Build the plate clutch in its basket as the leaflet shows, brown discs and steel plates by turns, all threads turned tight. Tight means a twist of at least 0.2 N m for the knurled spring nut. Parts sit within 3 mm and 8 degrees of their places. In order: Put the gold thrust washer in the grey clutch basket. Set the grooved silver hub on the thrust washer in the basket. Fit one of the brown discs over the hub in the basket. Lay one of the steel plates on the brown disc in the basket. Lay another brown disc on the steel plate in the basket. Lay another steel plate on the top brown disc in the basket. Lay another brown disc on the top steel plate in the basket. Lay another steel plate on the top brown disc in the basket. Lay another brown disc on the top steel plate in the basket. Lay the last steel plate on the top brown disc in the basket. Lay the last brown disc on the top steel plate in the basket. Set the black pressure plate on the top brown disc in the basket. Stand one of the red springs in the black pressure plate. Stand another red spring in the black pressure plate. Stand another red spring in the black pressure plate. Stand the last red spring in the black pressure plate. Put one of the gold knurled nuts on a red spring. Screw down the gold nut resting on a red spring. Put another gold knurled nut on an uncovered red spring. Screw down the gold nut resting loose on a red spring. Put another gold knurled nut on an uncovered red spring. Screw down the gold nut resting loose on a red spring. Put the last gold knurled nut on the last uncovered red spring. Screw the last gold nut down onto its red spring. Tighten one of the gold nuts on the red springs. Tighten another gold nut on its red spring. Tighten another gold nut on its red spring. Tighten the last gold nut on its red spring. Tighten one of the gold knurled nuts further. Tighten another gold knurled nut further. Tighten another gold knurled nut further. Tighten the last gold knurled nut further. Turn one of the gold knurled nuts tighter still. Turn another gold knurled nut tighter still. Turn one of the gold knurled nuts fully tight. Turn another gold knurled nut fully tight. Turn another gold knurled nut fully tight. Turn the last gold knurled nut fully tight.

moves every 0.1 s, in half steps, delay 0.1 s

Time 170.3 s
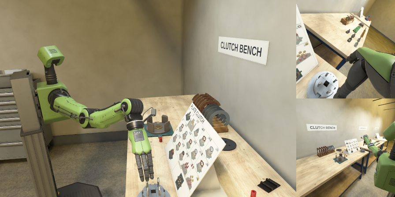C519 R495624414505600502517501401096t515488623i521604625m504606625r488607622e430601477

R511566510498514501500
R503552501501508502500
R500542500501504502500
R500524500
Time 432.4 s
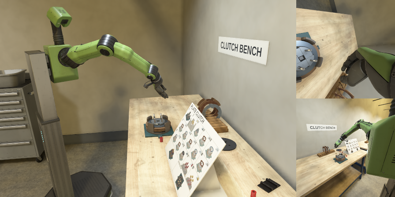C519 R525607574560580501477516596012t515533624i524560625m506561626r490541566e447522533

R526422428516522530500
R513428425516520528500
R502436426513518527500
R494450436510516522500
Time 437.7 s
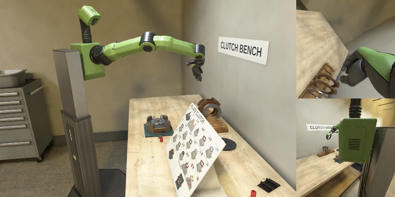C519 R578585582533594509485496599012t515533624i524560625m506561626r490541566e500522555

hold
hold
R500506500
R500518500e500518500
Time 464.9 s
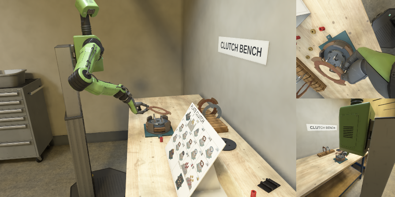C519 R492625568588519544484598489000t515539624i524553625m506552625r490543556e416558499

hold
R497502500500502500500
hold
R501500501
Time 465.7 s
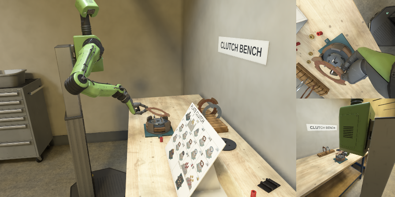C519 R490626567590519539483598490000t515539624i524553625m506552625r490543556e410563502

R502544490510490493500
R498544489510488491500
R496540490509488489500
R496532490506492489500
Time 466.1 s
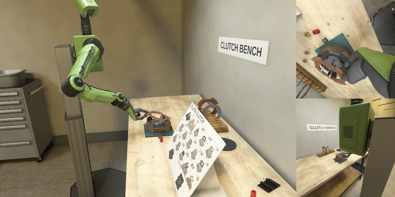C519 R490634565588511547489599497000t515539624i524553625m506552625r490543556e405567504

R499526493505496490500
R500522497502498490500
R500520500501500489500
R499520501501500489500
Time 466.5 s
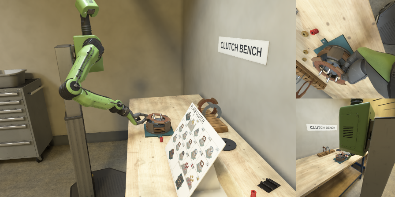C519 R490639564587503550497600499000t515539624i524553625m506552625r490543556e399572508

R497520503502500490500
R497520503500500492500
R500518503500500492500
R500514503500500494500
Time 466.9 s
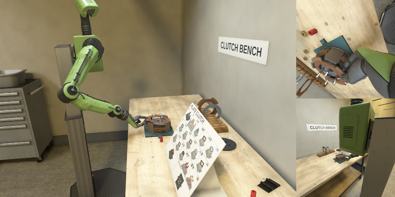C519 R489643564587497550504600500000t515539624i524553625m506552625r490543556e393578514

R499508501500500497500
hold
hold
R501500501
hold
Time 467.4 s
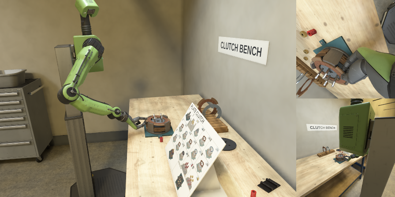C519 R489645564587495549506600500000t515539624i524553625m506552625r490543556e392581516

Rt499511496i499495498m500497499
Rt500501500i500499500m500499500
Rt500499500i500502500m500502500
R501500501t500498500i500503500m500503500
Rt500497500i500504500m500504500
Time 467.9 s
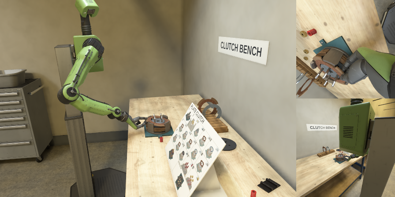C519 R489645565587495549506600500002t516537625i524554626m507553625r490543556e392581516

R501498501t500495500i500506500m500507500r500499502
R493498498500498503500t499497500m500508500r500499505
R481500493503494506500m500508501r500499505
R474500492502492509500m500506501r500499505
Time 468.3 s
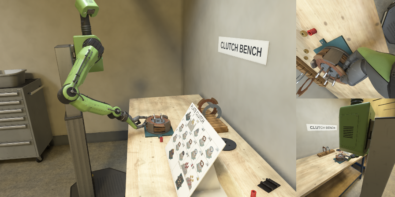C519 R489644565587496550505600500012t515533625i524560626m506558625r490542558e392580515

R471498491502492509500i500499500m499500500r500499505
R476498495m500498500r500499504
R487498498501498501500r500499503
R496500501
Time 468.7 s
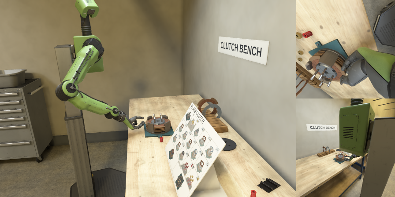C519 R483644563584499554500600502014t515533625i524561626m506562625r490541565e393574511

Rm500499500
hold
R503498500504504507500
R504494499509512516500
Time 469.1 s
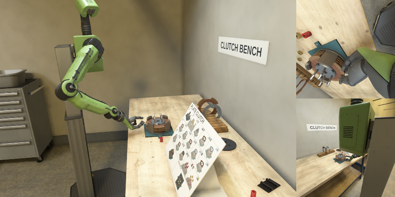C519 R483644563584499554500600502013t515533625i524561626m506561625r490540566e392574511

R506488500516524526500
R506482497521536532500
R506478495524544535500
R508476490524548535500
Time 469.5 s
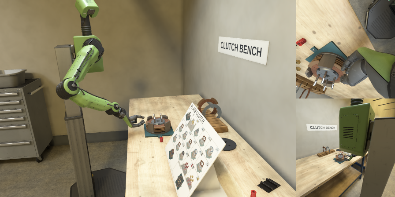C519 R484642562591509540485598514013t515533625i524561626m506561625r490540566e396571507

R509478486522552534500
R514478479520556528500
R520476474520560522500
R526476469518562516500
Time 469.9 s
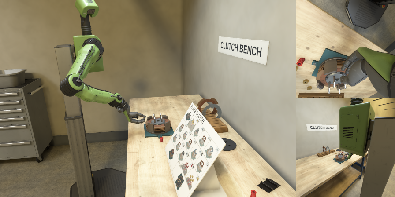C519 R486638558596527507472589537013t515533625i524561626m506561625r490540566e404565503

R532474463517564509500
R537474458515564502500
R543472455514564498500
R545470451515564492500
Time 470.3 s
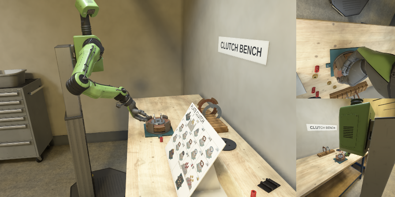C519 R492633549588535469488581557013t515533625i524561626m506561625r490540566e413564502

R548468449515564489500
R551466449515564484500
R551462449515562481500
R551460449515560478500
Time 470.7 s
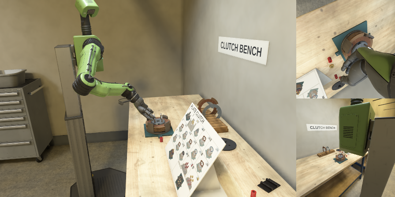C519 R501627536568535436522574563013t515533625i524561626m506561625r490540566e420565502

R551460449515560475500
R551458449517558474500
R551456449517556471500
R548454449517556468500
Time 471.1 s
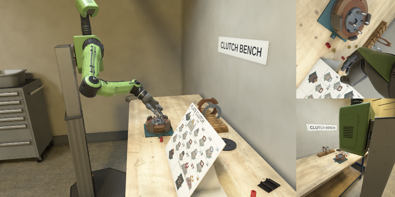C519 R510619525541534415560560553013t515533625i524561626m506561625r490540566e426568505

R545454448517556468500
R542452448517554468500
R539452448517552465500
R537452448519552464500
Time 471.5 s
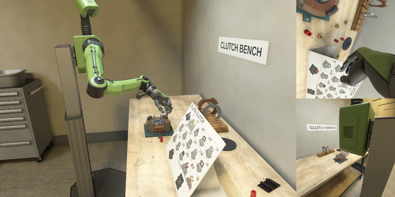C519 R518610514513540409588537529013t515533625i524561626m506561625r490540566e434571507

R535452449519552464500
R531454451519550464500
R529454452519550464500
R528454450519550464500
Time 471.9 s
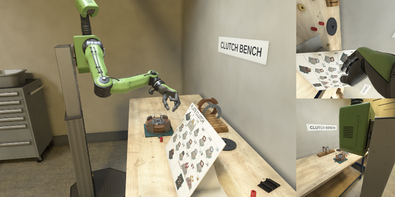C519 R525601504491552415599511496013t515533625i524561626m506561625r490540566e442570510

R524454452519550461500
R521456451519550461500
R518456451519550461500
R518458451519548461500
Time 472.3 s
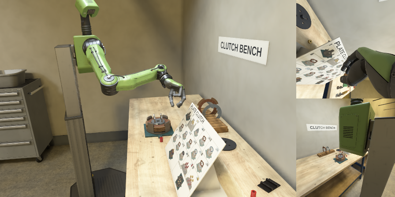C519 R530593494479568430591487460013t515533625i524561626m506561625r490540566e449569512

R515458451517548463500
R511460452517550463500
R508462452519550461500
R507464451519550461500
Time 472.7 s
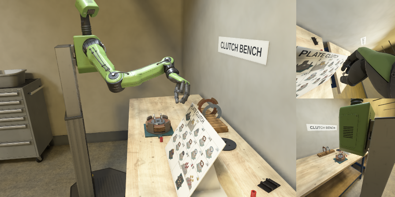C519 R534585485478583449565474428013t515533625i524561626m506561625r490540566e457566514

R503466449517550463500
R498468450517550463500
R495472450516550464500
R491474449516552464500
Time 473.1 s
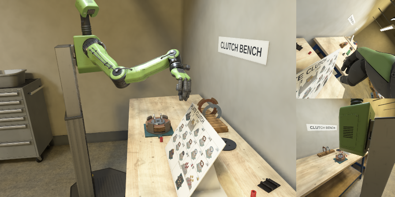C519 R535578475487594469526473407013t515533625i524561626m506561625r490540566e463561516

R487476450516552464500
R484478450516552464500
R481484452516552467500
R478488455516550470500
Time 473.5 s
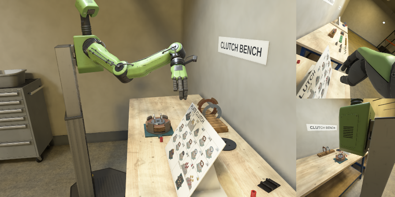C519 R534574465503598483483483403013t515533625i524561626m506561625r490540566e468554517

R478492463513544475500
R481494474508534482500
R489498485503520489500
R495498494502508496500
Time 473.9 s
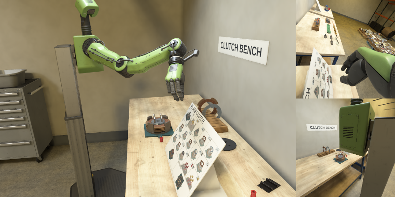C519 R530572457517598489452498413013t515533625i524561626m506561625r490540566e470548517

R500500500
R501500501500500500500
hold
B500500503
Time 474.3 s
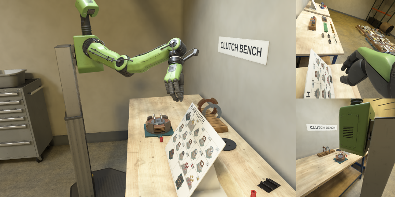C519 R530572457519598489448500414013t515533625i524561626m506561625r490540566e470547516

B500500512
B500500525
R501498504 B500500538
R504498507 B500500550
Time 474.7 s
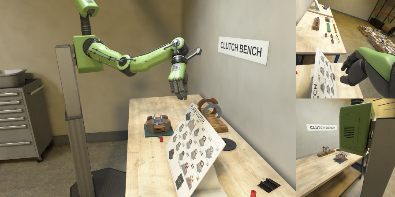C519 R537572463520598490452501412013t515533625i524561626m506561625r490540566e473547519

B500500560
R501500504 B500500568
B500500574
B500500578
